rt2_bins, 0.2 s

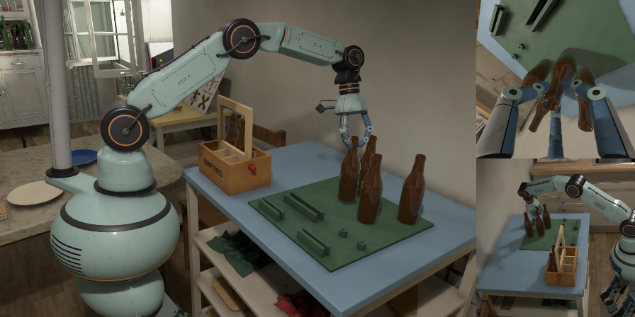R 429 -481 209, -22 -26 -94, 97 -19 -18, 24, tips 0 -20 146, 17 10 146, -18 11 146. Base. Camera -635 -735 596, 78 49 -39, 53 -85 1

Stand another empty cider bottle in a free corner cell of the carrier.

0 125 144 144 129 127 111 238 128 129 127 126 127 127 129 127 127 128 128 128
